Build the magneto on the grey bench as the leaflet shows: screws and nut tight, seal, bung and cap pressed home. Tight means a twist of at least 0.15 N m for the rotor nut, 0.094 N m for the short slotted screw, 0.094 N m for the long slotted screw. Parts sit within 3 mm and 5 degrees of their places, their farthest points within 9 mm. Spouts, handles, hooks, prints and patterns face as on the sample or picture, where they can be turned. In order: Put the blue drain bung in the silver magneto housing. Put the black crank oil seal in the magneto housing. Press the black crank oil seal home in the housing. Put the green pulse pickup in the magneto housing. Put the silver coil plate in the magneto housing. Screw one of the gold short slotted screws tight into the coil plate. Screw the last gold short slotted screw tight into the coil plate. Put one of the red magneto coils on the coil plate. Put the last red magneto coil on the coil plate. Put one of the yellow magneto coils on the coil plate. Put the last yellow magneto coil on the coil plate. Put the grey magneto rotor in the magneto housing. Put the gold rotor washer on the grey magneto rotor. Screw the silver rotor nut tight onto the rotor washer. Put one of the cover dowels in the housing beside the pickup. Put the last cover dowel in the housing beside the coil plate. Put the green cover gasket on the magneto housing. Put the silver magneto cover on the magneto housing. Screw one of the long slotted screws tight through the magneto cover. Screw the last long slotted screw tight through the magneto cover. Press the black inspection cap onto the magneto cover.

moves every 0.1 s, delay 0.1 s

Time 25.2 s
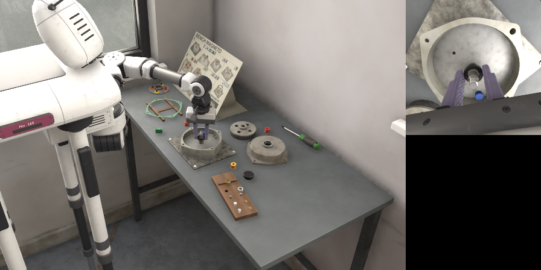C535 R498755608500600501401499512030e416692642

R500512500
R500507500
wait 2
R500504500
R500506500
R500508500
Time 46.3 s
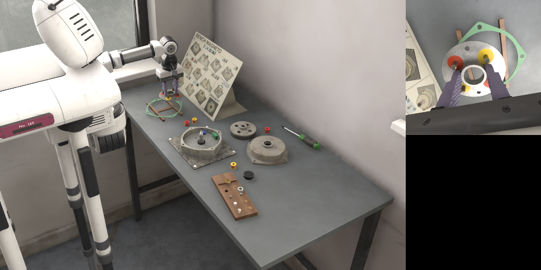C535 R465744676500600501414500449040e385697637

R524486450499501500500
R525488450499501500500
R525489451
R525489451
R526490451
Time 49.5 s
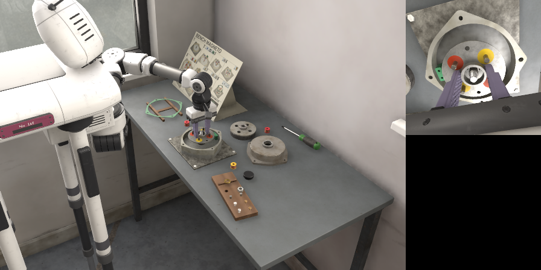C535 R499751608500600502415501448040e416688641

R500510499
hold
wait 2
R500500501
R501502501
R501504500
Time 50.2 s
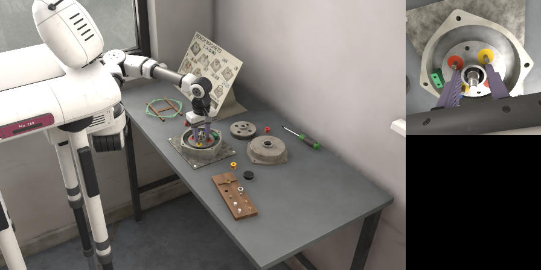C535 R499755608500600502415501448040e416690642

R500506500
R499506500
R500506500
hold
R500501500
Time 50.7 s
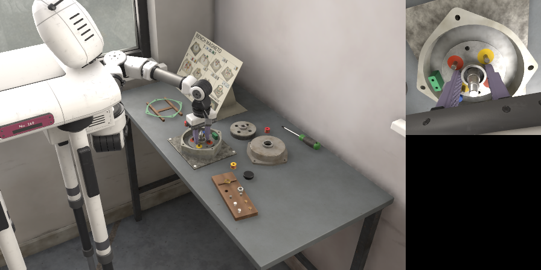C535 R499758608500600502415501448040e417691642

hold
hold
R500500500500500500510
R500500500500500500506
hold
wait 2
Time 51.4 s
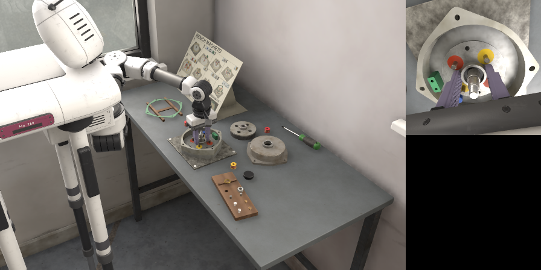C535 R499758608500600502415501448042e417691642

hold
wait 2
R500492500
R500482500
R501469500
R502461497500499500500
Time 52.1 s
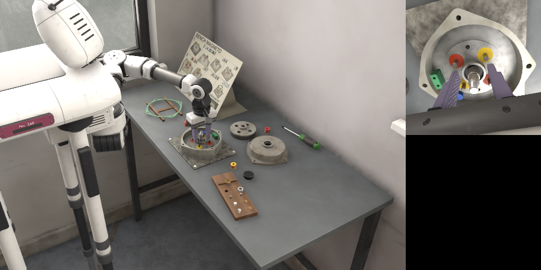C535 R499755608500600502415501448046e416690642

R508462483500492500500
R515471467500485500500e528492498
R521484455500479500500e542495497
R524494449499475500473e549496495
R525499446499474500500e554499493
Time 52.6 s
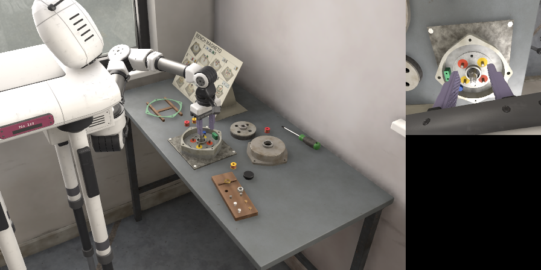C535 R504739597500600502426501433046e426683639

R525500445499474499500e556503490
R525501446500474499500e557505486
R525500446500473500500e557504481
R525500445499473500500e554500476
R525500445499473499500e553503473
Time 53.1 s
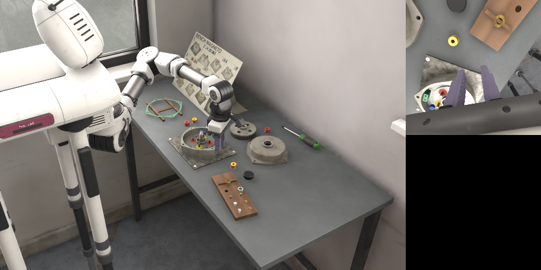C535 R517739569499600502464501407019e455683632

R525500446500474499500e550500469
R525501447500474499500e546495464
R525501447500474499500e543499463
R523502450499475499500e541509464
R519509458499479500500e533511470
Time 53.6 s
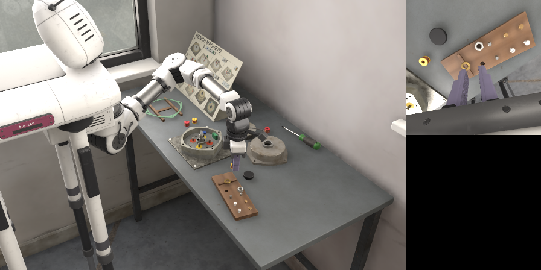C535 R529739541500600501510501400019e480683615

R515516468499484500500
R510524478500489499500
R507529486500493499500
R504527493
R501521497
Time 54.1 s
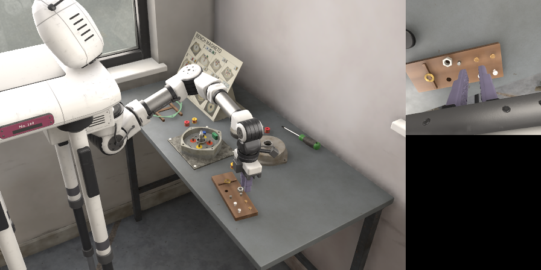C535 R536748525500600501535501406019e492688603

R500511499
R500504500500500500500
hold
hold
R500507500
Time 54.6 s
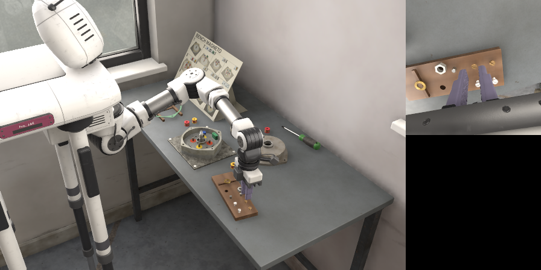C535 R537754525500600501536501407019e493690603

R500514499
R500516499
R500513500
R500508500
R500504500
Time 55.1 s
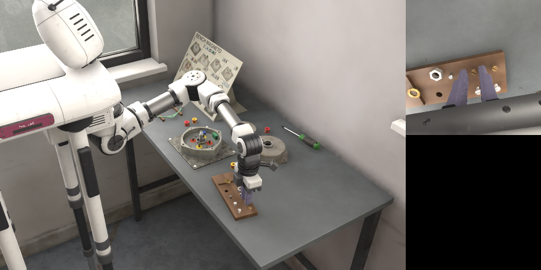C535 R537760525500600501536501407019e494693603

hold
hold
R500499500500500500481
hold
R500500500
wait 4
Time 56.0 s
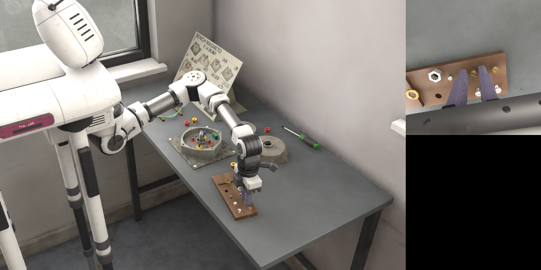C535 R537761524500600501536501407018e494693603

hold
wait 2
R500495500
R500488500
R500474501
R499462503500498500500
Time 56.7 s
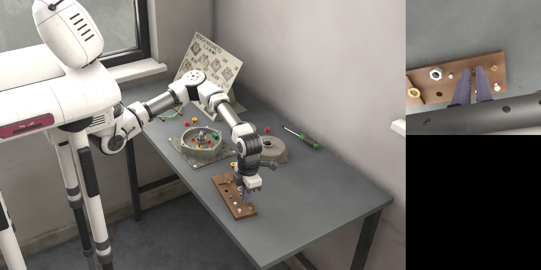C535 R537758524500600501536501407009e494692603

R495455513500491500500
R489457524500483500500
R483471537500476500500e473494530
R480486544500471501500e470507537
R479497548500468501500e465506537
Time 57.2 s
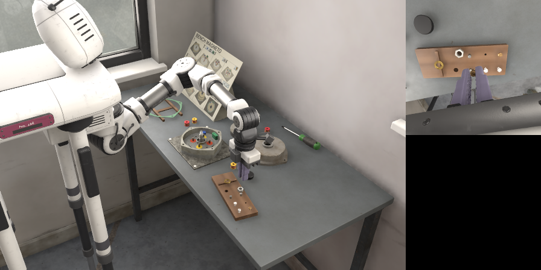C535 R533739534501600501555500416009e485683610

R479500548500468501500
R478500547500468500500
R479500547500468500500
R479500548500468501500
R479501548500468501500e454499523
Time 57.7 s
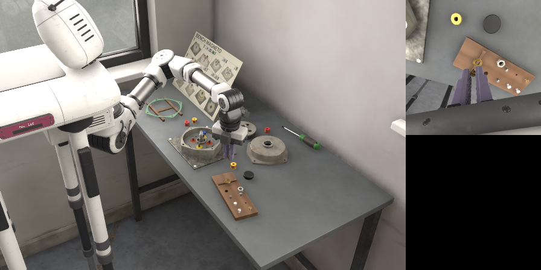C535 R522738558501600500591499459009e464682627

R479500548500468501500e458513523
R479500548500468500500e456515521
R479501548500468500500e453507515
R479502547501469500500e453499510
R481509543501472501500
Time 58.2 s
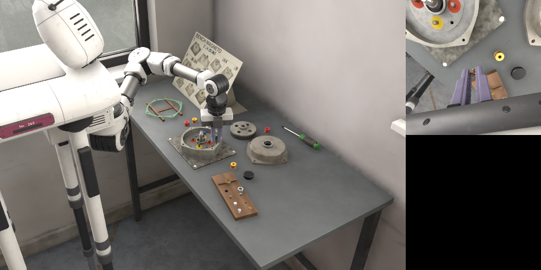C535 R511738583500600500599500516009e440686638

R484518537500476501500
R489529525500483500500
R493534514500491500500
R497531505501496500500
R499523502
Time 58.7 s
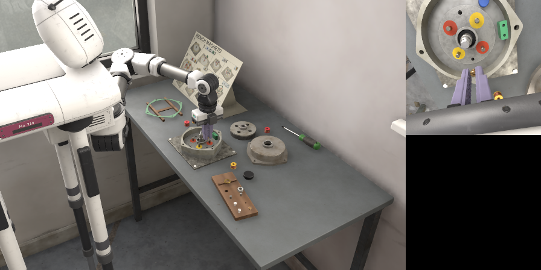C535 R504749599500600500586500551009e425689641

R500513500500500500500
hold
hold
hold
hold
R500500500500493500500
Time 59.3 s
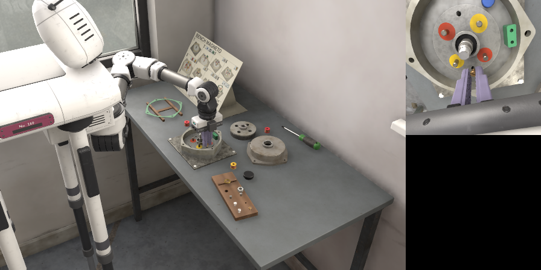C535 R504755599500600500586500552009e425691642

R499501501500486500500e499498499
R499501501501483500500
R499501501501485500500
R500503500500491500500
R500506500
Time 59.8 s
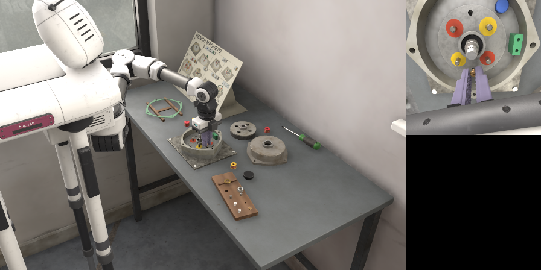C535 R504756600500600501573499568009e425690642

R500507500
R500506500500500500500
R500504500
R500502500
hold
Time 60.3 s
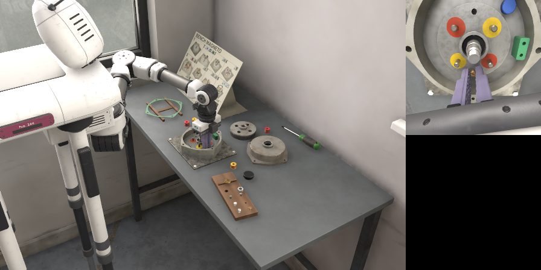C535 R504758600500600500571500570009e425691642

hold
R500501500500523500500
R500501500500546500500e501513503
R500501500500558500500
R500501500500559500500
R500501500500560500500e501516503
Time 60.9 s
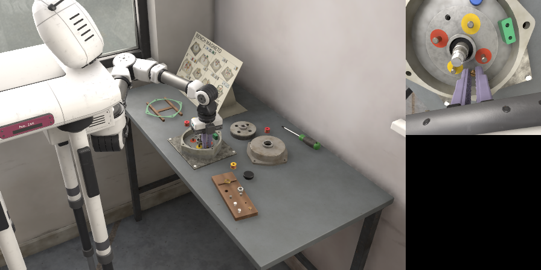C535 R504758600500600500596500527009e425694643

R499501500500560500500
R499501499500559500500
R499501499500559500500
R499501499500560500500
R499501500500560501500
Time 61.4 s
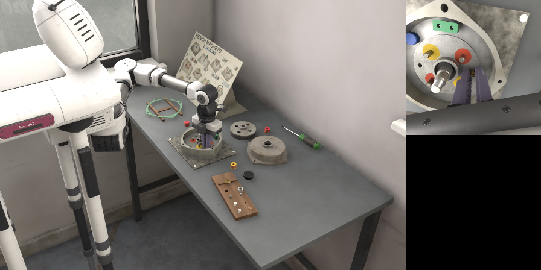C535 R504758600500600501572500431009e426701644

R499501500500559501500e501513502
R499501500500559501500
R499501500500560500500
R499501500500560500500
R499501500500559501500
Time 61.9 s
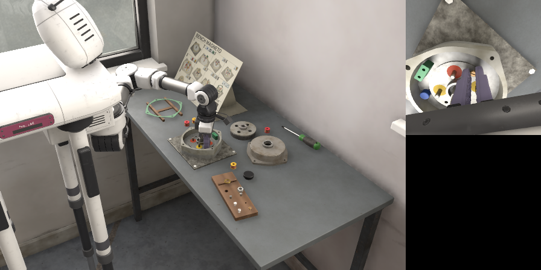C535 R504758600501600501476501403009e426706645

R499501500500559501500e501510501
R499501500500559501500
R499501500500559501500
R499501500500559501500
R499501500500559500500
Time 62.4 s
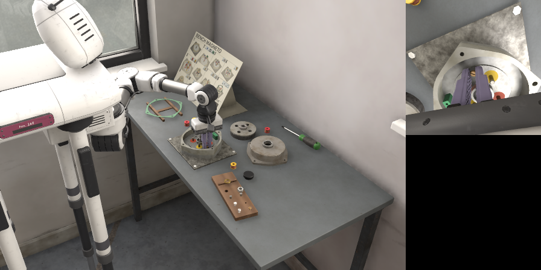C535 R504758600500600501404500471009e427710645

R499500501500559500500e501511500
R499500501500559501500
R500500501500559501500
R500500500500559500500e500486499
R500500500500559500500
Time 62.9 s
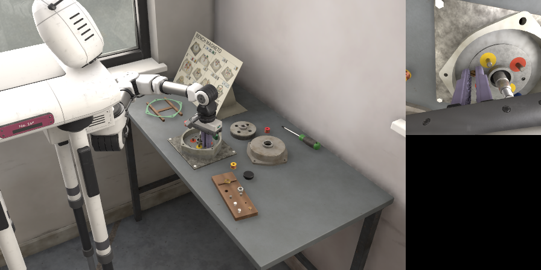C535 R504758600500600500427500568009e428714645

R500500500501559500500
R500500500500559500500
R500500500500555500500
R500500500500537500500
R500500500500518500510
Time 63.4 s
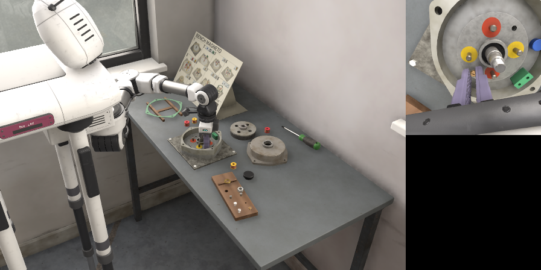C535 R504758600500600500521500598009e427712645

R500500500500505500504
hold
hold
hold
hold
